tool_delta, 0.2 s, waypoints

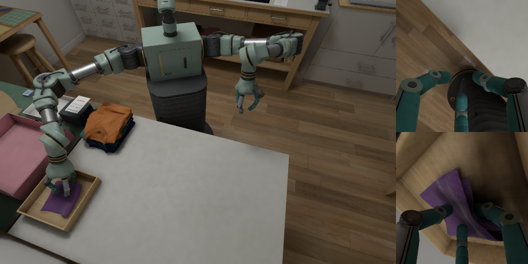R -558 829 304, -14 88 -46, 96 24 16, 32, tips 0 -24 147, 21 12 146, -20 12 147. L 206 682 630, 4 98 -21, -55 -15 -82, 38, tips 0 27 147, 23 -14 146, -23 -14 147. Base. Camera 863, 0 81 59, 100 0 0

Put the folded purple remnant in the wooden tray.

R504503468495510500501t500500500i500500500m500500500 L500500500500500500499t500499500i500501500m500501500 B500499500
